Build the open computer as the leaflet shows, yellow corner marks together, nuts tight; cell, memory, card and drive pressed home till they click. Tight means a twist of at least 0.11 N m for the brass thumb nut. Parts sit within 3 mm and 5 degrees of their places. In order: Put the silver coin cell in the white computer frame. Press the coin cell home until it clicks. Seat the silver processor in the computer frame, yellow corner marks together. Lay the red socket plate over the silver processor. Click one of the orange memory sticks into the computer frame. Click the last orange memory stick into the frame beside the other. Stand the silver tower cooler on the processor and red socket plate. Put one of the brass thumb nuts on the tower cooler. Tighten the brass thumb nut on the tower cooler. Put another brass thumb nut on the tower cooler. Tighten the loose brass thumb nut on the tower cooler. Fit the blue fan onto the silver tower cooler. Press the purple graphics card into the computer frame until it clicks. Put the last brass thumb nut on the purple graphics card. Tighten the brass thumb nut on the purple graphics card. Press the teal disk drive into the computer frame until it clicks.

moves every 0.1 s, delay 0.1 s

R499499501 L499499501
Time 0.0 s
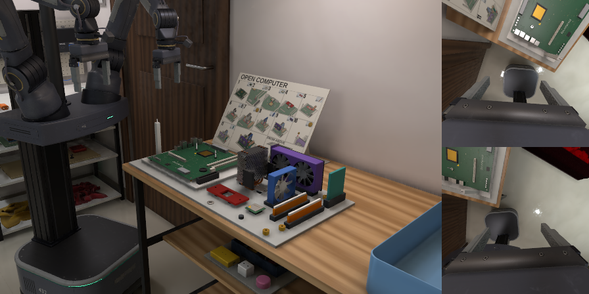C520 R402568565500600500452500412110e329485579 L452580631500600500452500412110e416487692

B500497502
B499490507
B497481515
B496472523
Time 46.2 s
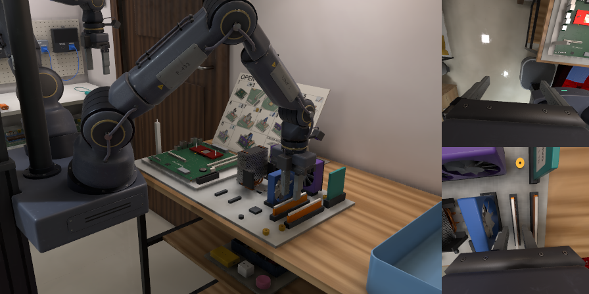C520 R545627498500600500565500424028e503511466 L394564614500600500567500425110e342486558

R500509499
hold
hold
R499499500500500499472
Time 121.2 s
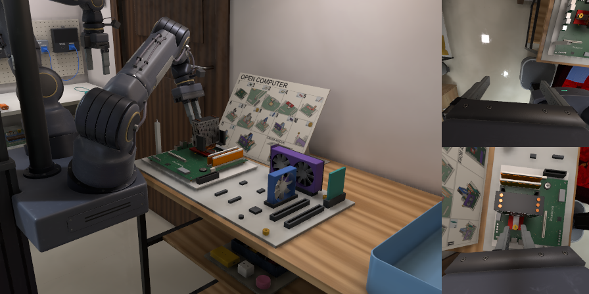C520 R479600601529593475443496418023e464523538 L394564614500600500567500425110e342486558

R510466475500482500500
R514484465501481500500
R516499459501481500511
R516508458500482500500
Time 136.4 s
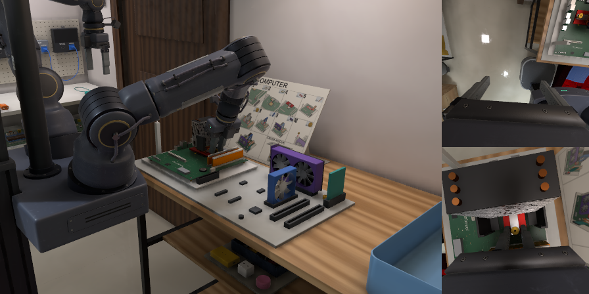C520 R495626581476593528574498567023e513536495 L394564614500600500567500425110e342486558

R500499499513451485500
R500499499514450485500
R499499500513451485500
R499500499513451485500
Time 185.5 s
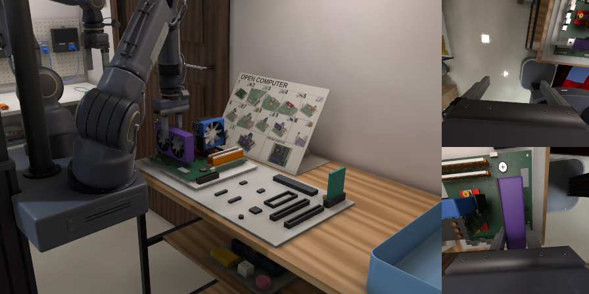C520 R459611578500600499424499435038e464501519 L394564614500600500567500425110e342485558

R500508498
R500510499
R500514499
R500518499
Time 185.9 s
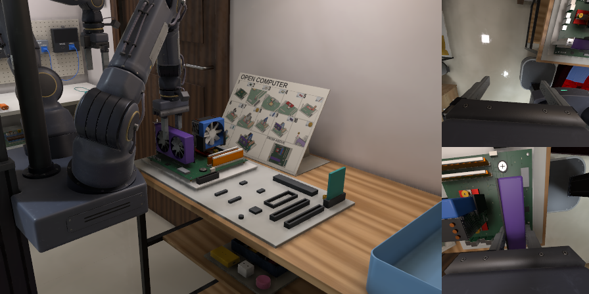C520 R459612578500600499424500435038e464502520 L393564614500600500566500425110e342485559

hold
hold
R500512499
R500506499
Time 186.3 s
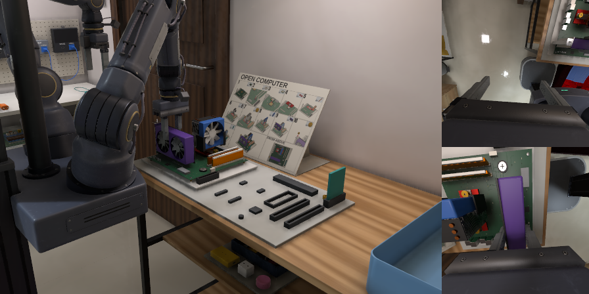C520 R459612578500600499424500435038e464502520 L393564613500600500567500425110e342485559

R500501499
R500496499
R500495499
hold
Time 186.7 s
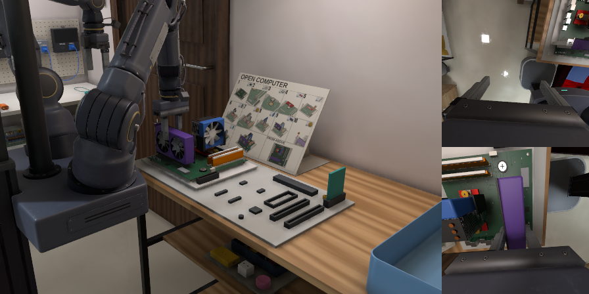C520 R459612578500600499424500435038e464502520 L394564614500600500567500425110e342486559

hold
hold
R500496499
R500498499500500501514
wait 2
R500499499
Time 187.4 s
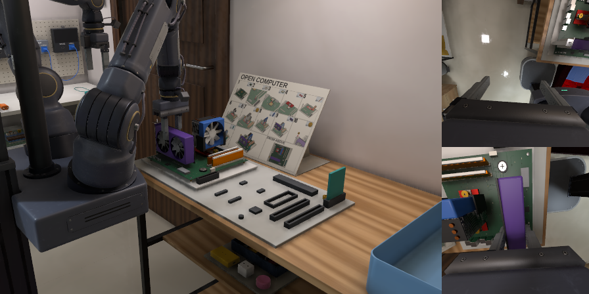C520 R459612578500600499424500435039e463501520 L393564614500600500567500425110e342485558

hold
hold
hold
hold
hold
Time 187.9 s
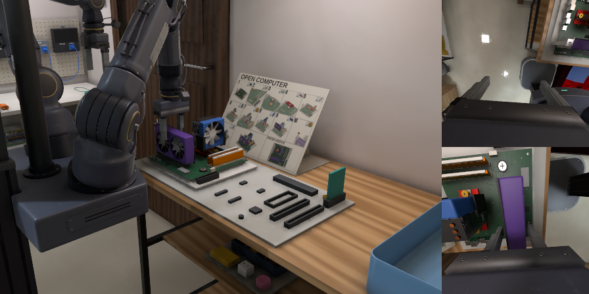C520 R459612578499600499424499435052e464501520 L394564614500600500567500425110e342485558

hold
hold
R500500498
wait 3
R500487499
R500472499500500500482
R502459498
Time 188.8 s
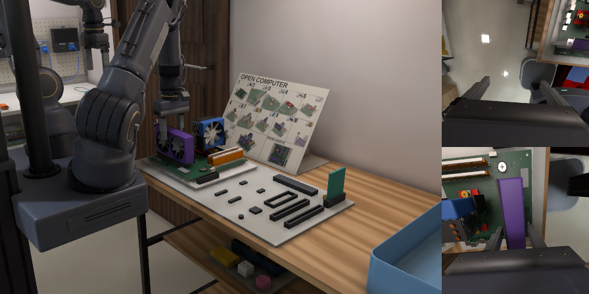C520 R460610578499600499424499435052e464501519 L394564614500600500567500425110e342485558

R507455495e503485476
R520462487499500499500e509488475
R534477480
R542495476498499499500
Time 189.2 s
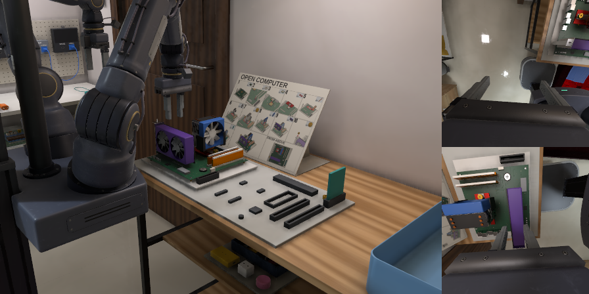C520 R464593575500600499424499435034e465494508 L393564614500600500567500425110e342485558

R545508474497498498500
R545515474497498497500
R545517474496498496500
R544517474496497496500
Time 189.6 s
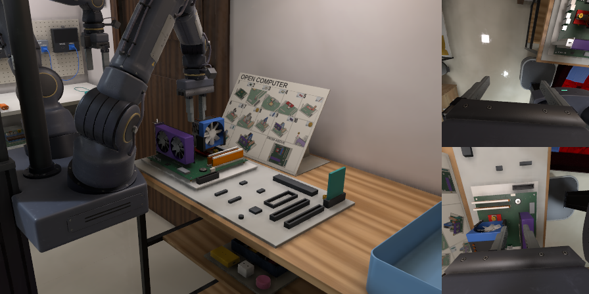C520 R483595565503600495425499434034e472494502 L394564614500600500567500425110e342485559

R543516475496497496500
R545516474497498496500
R545517474497498496500
R545517474496497496500
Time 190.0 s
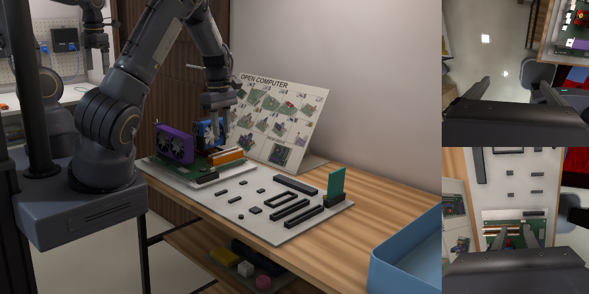C520 R503602554509599490428499431034e478496501 L394564614500600500567500425110e342485558

R545516475496497496500e518512498
R545516475497498496500e518512497
R545517474497498495500e517513499
R544516474496498495500
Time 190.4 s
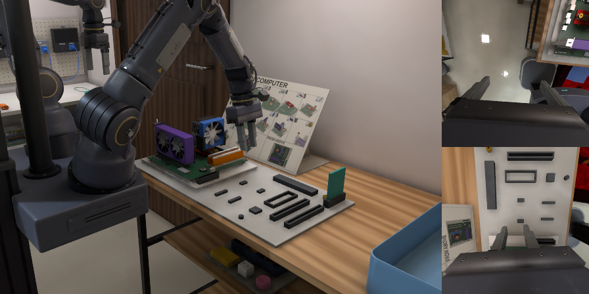C520 R523610543514598485430499428034e485501500 L394564614500600500567500425110e342486558

R545516475497497496500
R545516475497497496500
R545516474497498495500
R543515475497498495500
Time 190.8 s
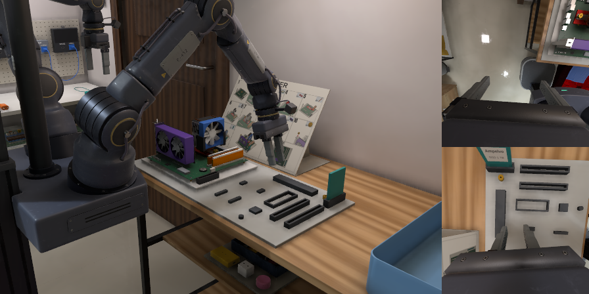C520 R543618532521596480433499426034e493508500 L394564614500600500567500425110e342486558

R543516476497498496500
R543516476497498497500
R540514477498498497500
R530511482
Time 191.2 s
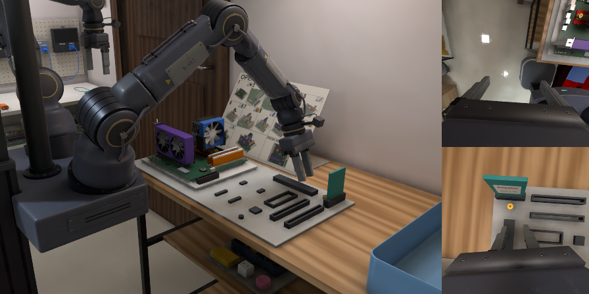C520 R562625521527593476435499424034e501517499 L394564614500600500567500425110e342486558

R521507487e513514492
R510503494
hold
hold
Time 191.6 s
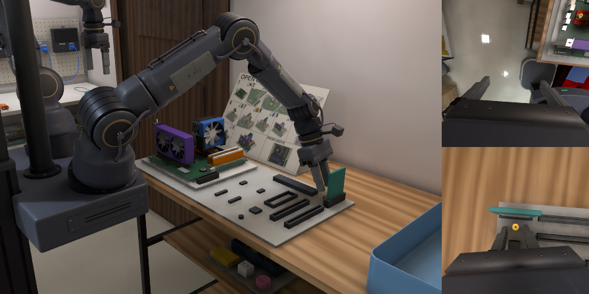C520 R573629515528593476436499423034e506523496 L394564614500600500567500425110e342486558

R499499500
R500500499
R501507498
R502515497
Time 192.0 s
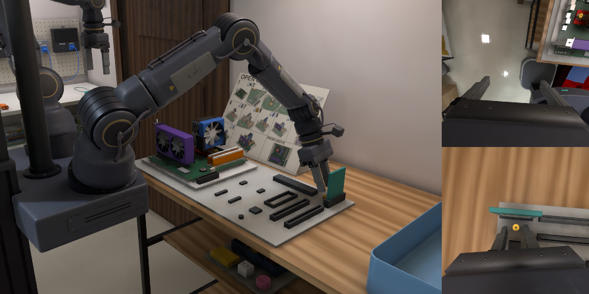C520 R573629515529593476436500423034e506523497 L394564614500600500567500425110e342486558

R501516498
R500512499
R499506500
hold
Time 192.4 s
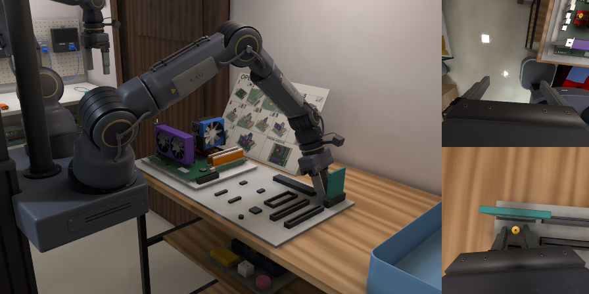C520 R573636515529593476436500423034e508527498 L394564614500600500567500425110e342486558

hold
R500499499501500499466
hold
R499499499500500500500
hold
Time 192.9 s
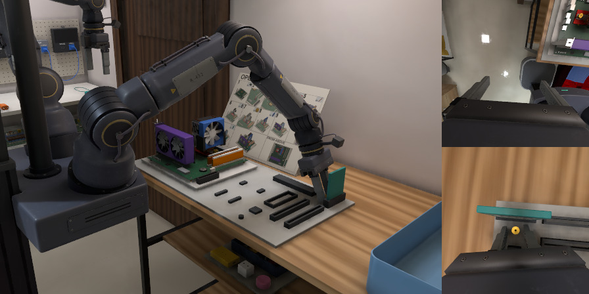C520 R573636515529593476436501423027e508527498 L394564614500600500567500425110e342486558

hold
hold
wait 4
R500499501
hold
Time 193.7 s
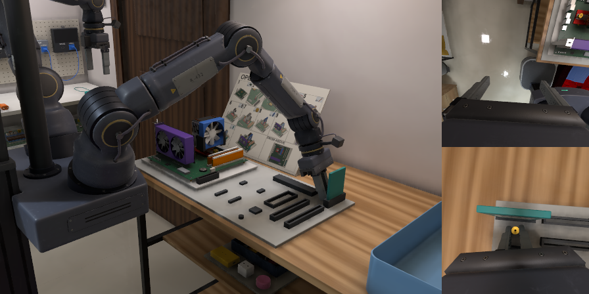C520 R573636515529593476436500423016e508527498 L394564614500600500567500425110e342486558

hold
hold
R497486501
R493473503500499500500
R480468511500497500500
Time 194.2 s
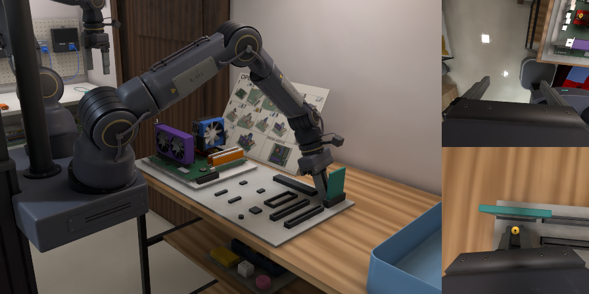C520 R573634515529593476436500423016e507526498 L394564614500600500567500425110e342486558

R467472519500494500500
R460477524500490500500
R455482526500487500500e478475503
R454484528499485500500
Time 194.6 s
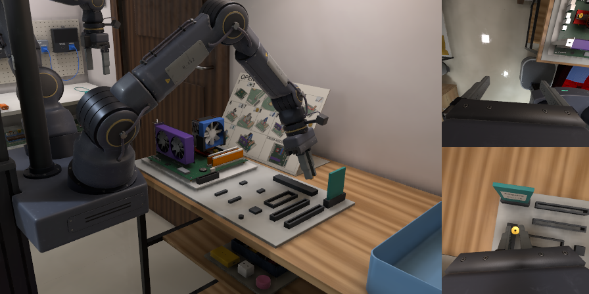C520 R558621524532593480446501416016e496510499 L394564614500600500567500425110e342486558

R455485528499485501500
R454485529500484501500
R455484527500484500500
R454484528500483500500
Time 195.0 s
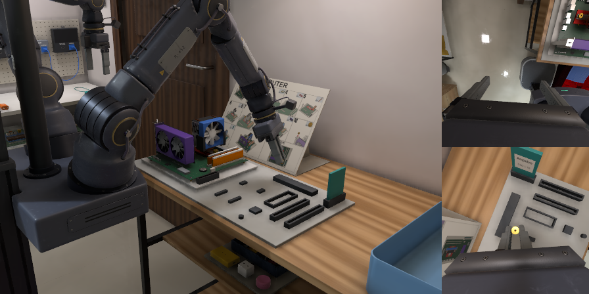C520 R541615535535593486464500407016e488504500 L394564614500600500567500425110e342486558

R455485528500484501500
R454485528500484501500
R453484528500483500500e484490499
R454484528500483500500
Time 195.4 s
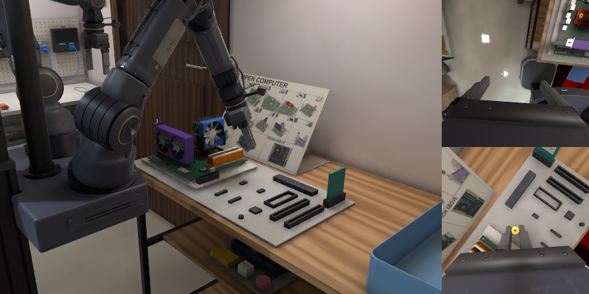C520 R521608548537593496489500401016e478497501 L394564614500600500567500425110e342486558

R454484528500484500500
R455484527500484500500
R455485527500484501500
R454485528500484501500
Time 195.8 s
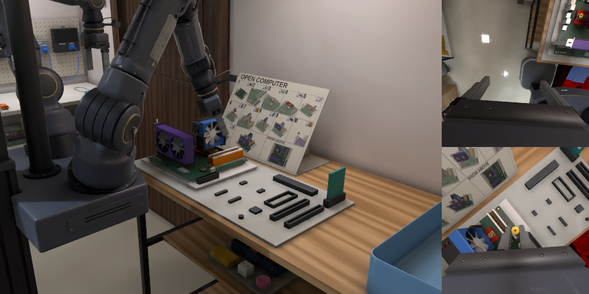C520 R501601561538592505514499401016e471493501 L394564614500600500567500425110e342486558

R455485527500484500500
R453484528501483500500
R454484527501484500500
R454484527500484500500
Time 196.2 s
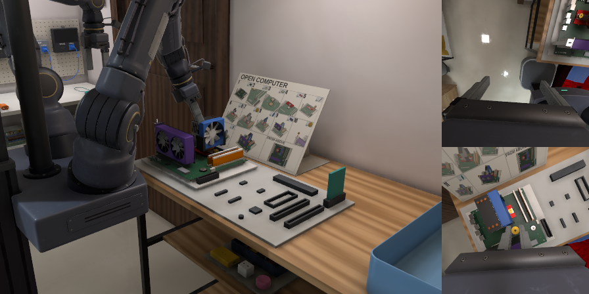C520 R480595574535593514539500408016e465492504 L394564614500600500567500425110e342486558

R454485527500484501500e492503512
R454485527500486501500e491505514
R455488527500489500500e487506518
R460503523500493500500
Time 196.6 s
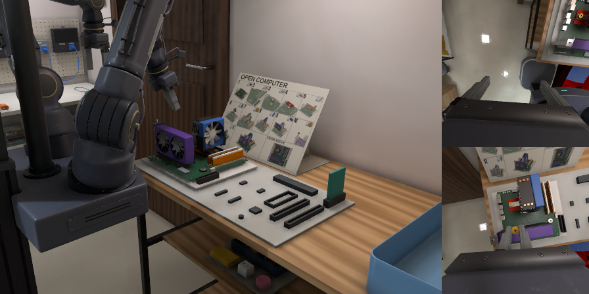C520 R460588586530593522559500419016e460493509 L394564614500600500567500425110e342486559

R466517519501496500500
R481523510
R493522503
R499514499
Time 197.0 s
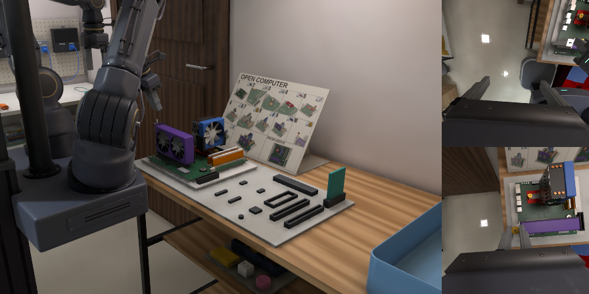C520 R446593595529593524565500424016e454498519 L393564614500600500567500425110e342485559

hold
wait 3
R500499498
hold
hold
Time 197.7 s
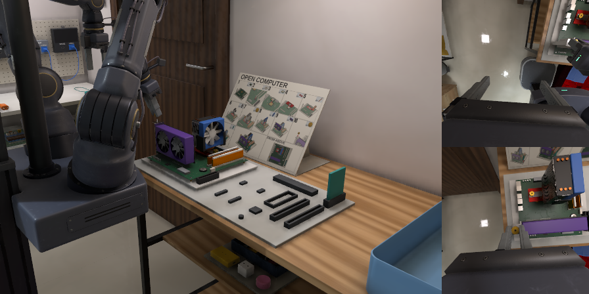C520 R445597595529593524565500424016e453499520 L394564614500600500567500425110e342485559

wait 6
R501504498
R501508498
R500509498
R500508498500499500500
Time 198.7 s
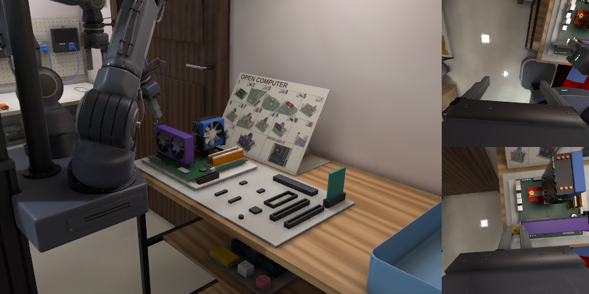C520 R446599595529593524565500424016e453499521 L394564614500600500567500425110e342485559

R500506498
hold
hold
R501500499499501500510
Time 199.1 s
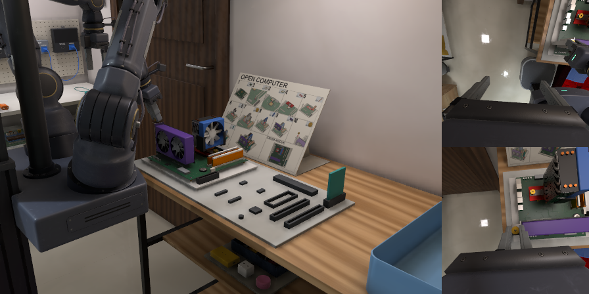C520 R446601595528593525565500424016e453500522 L394564614500600500567500425110e342485559

R501500499499501500507
R501500499500500500500
hold
hold
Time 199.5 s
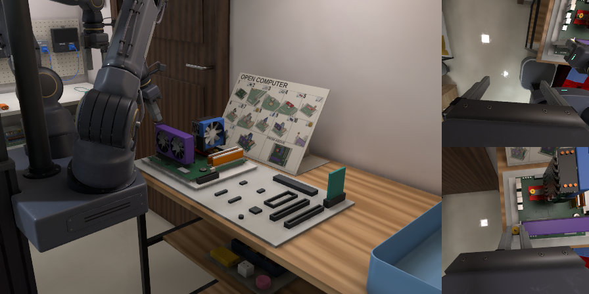C520 R446601595528593524565500424023e453500522 L394564614500600500567500425110e342485559

hold
R499499498499500502500
R499499498496500505500
R500500499493500508500
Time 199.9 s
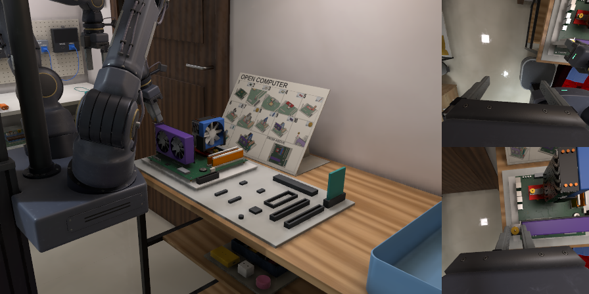C520 R446601595526594523565500424023e454500522 L393564614500600500567500425110e342485559

R500501499491500511500
R500500499490500512500
R499499498489500513500
R499499498491500511500
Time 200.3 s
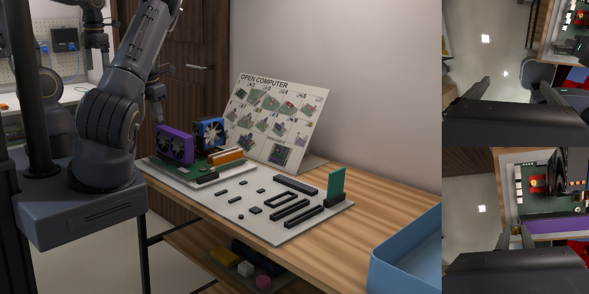C520 R446602595510599509565500424023e462505524 L394564614500600500567500425110e342485559

R499500498494500508500
R499499499496500505500
hold
hold
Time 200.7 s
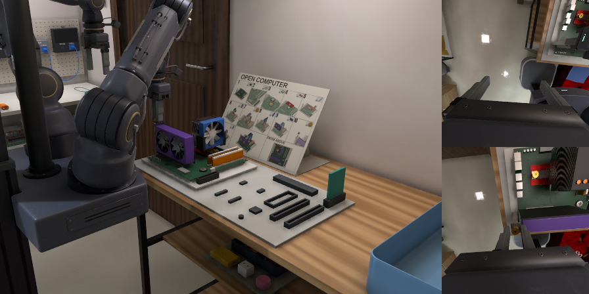C520 R445602595500600500565500424023e467510527 L394564614500600500567500425110e342486558

hold
R500500499500478500500
R500500499500456500500e514510501
R501500499500448500500
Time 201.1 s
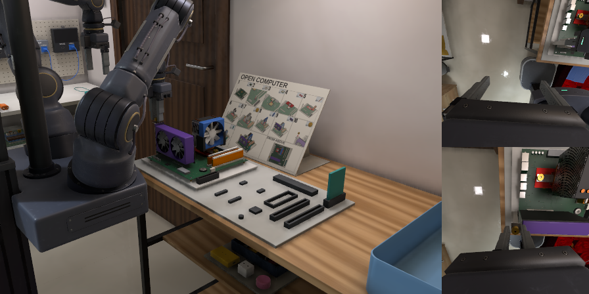C520 R445602594500600500580500440023e468510527 L393564614500600500567500425110e342485558

R501499498500448500500
R499499499501448500500
R499500498500448500500
R500500498500448500500e513512502
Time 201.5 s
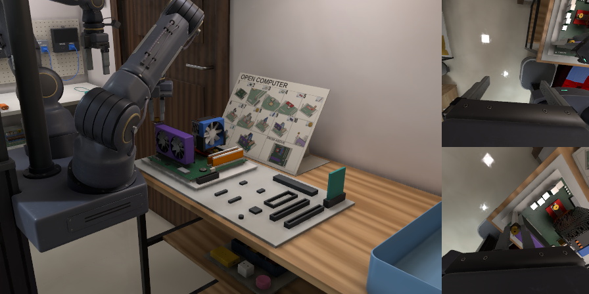C520 R445602594500600500599500515023e474515527 L394564614500600500567500425110e342486558

R501499499500448500500
R500499499500449500500
R499499499500449500500
R500499499501449500500e510512501
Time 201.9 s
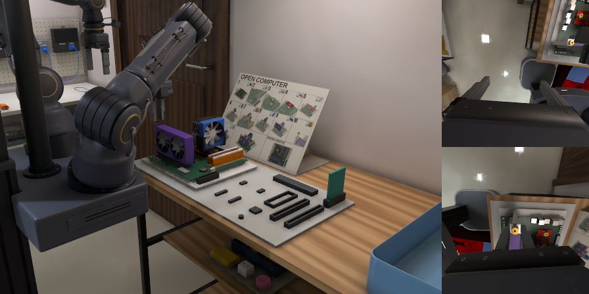C520 R445602594500600499560501580023e479519528 L394564614500600500567500425110e342485558

R500500499501448500500
R500500498500449500500
R500499498500449500500
R500499499500448500500e508512502
